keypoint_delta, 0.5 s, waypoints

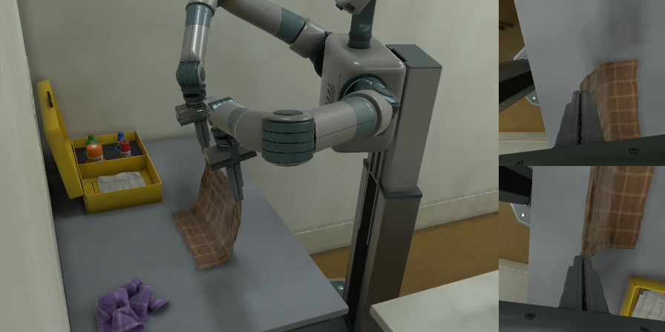R -106 821 1535, 17 98 6, -91 18 -36, 2. L 0 823 1279, 17 98 7, -91 18 -37, 2. Base. Camera 1045, 2 49 87, 100 -4 0

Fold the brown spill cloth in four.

R537546515515494507508499504 L537545514508500504515495508 B500500500
